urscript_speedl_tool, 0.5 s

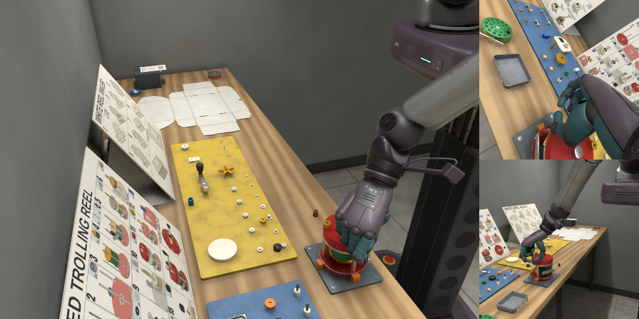R 210 513 488, 0 100 0, -64 0 -77, 1, tips 17 35 107, 19 58 108, 7 44 68, -10 42 58, -21 40 53. Base. Camera 614, -1 53 85, 100 3 0

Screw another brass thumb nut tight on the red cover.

speedl(in_tool([-0.003, -0.024, -0.003, 0.00, 0.00, -0.12]), a=5)
rq_move(224)
set_thumb([0.001, -0.001, 0.000])
set_index([-0.001, 0.001, -0.002])
set_middle([0.000, 0.000, 0.003])
set_ring([0.000, 0.003, 0.004])
set_little([0.000, 0.001, 0.004])
set_base([0.000, 0.000, 0.000])
